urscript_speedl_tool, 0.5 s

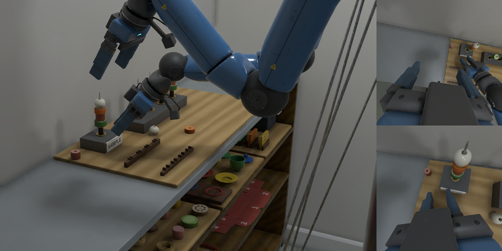R -173 558 1421, -65 76 3, 5 0 100, 34. L -168 343 1241, -46 87 21, 42 0 91, 94. Base. Camera 651, 1 36 93, 100 -2 0

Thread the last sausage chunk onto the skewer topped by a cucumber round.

speedl(in_tool([0.106, -0.061, 0.155, 0.05, 0.02, -0.07]), a=5) # right
rq_move(164) # right
speedl(in_tool([0.000, 0.000, 0.000, 0.00, 0.00, 0.00]), a=5) # left
rq_move(0) # left
set_base([0.000, 0.000, 0.000])
